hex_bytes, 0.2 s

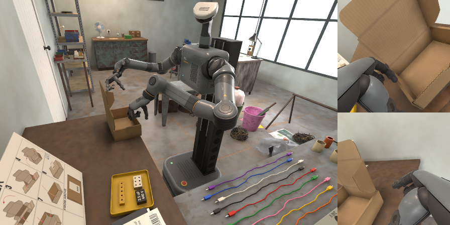R -348 464 1097, 41 64 -65, -85 1 -53, 69, tips 16 -13 122, 29 101 125, 6 43 75, -13 40 67. L -144 487 782, 2 100 2, 96 -3 27, 45, tips 17 -1 124, 27 -81 125, 6 -44 75, -13 -40 67. Base. Camera 614, 2 49 87, 100 -4 0

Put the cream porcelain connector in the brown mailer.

80080080080080080047A80080080080080080080080080080080080057B8547F38038038149A28007D47FE7FB80E800800800800800800800800800800
